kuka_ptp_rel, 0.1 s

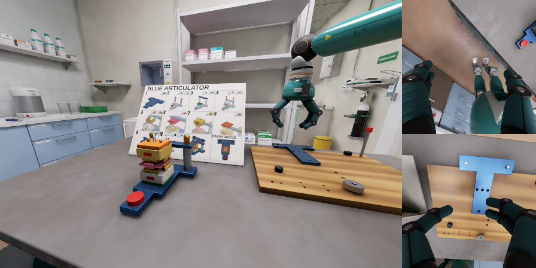R joints 80 90 -69 81 -79 86 -49, 476 -503 117, 0 0 -100, -52 -85 0, 56, tips 0 -37 135, 12 36 136, -12 36 137. L joints 104 78 -66 115 -69 98 -27, 398 227 232, 0 0 -100, 0 -100 0, 126, tips 0 75 145, 12 -74 147, -12 -74 147. Torso joints 466. Base. Head -24 14. Camera 193 -38 205, 88 -39 -25, -41 -91 0

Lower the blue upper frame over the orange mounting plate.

R: PTP_REL {A1 -1.56, A2 -0.42, A3 -0.39, A4 -2.52, A5 0.14, A6 -1.43, A7 -1.15}
R: GRIP(56.8)
L: PTP_REL {A1 0.02, A2 -0.07, A3 -0.01, A4 -0.04, A5 -0.01, A6 0.02, A7 0.03}
